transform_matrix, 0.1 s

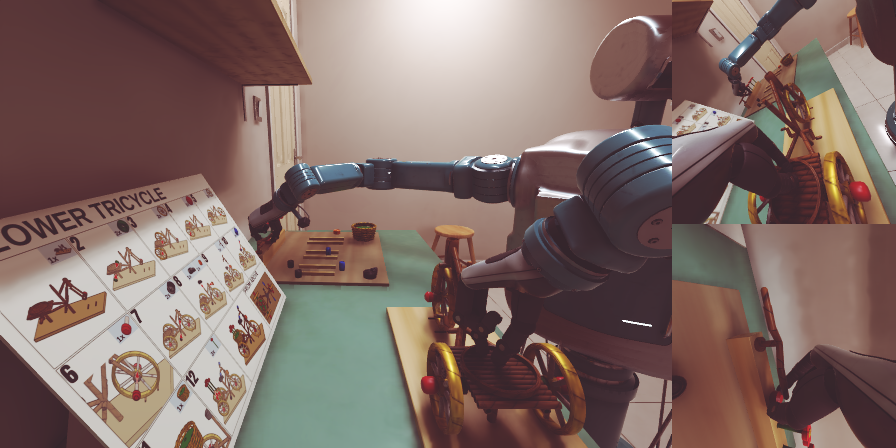R 455 -712 861, -37 -44 -82, 76 -65 0, 7, tips 15 31 124, 15 62 126, 6 44 74. L 580 -80 892, 0 0 -100, 29 96 0, 0, tips 15 -37 125, 16 -57 126, 6 -44 74. Base. Camera 923 10 1121, -69 -67 -25, -69 72 -1
right matrix: 0.533 0.761 -0.369 0.455 0.623 -0.648 -0.437 -0.712 -0.572 0.003 -0.820 0.861; gripper: 0.007; thumb: 0.015 0.031 0.124; index: 0.015 0.062 0.126; middle: 0.006 0.044 0.074
left matrix: -0.957 0.290 0.001 0.580 0.290 0.957 -0.003 -0.080 -0.002 -0.002 -1.000 0.892; gripper: 0.000; thumb: 0.015 -0.037 0.125; index: 0.016 -0.057 0.126; middle: 0.006 -0.044 0.074
base: 0.000 0.000 0.000

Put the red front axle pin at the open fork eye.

right matrix: 0.533 0.761 -0.370 0.456 0.623 -0.648 -0.437 -0.712 -0.572 0.002 -0.820 0.860; gripper: 0.000; thumb: 0.016 0.040 0.121; index: 0.017 0.053 0.123; middle: 0.006 0.044 0.071
left matrix: -0.957 0.290 -0.001 0.581 0.290 0.957 0.000 -0.080 0.000 0.000 -1.000 0.887; gripper: 0.001; thumb: 0.015 -0.036 0.125; index: 0.015 -0.059 0.126
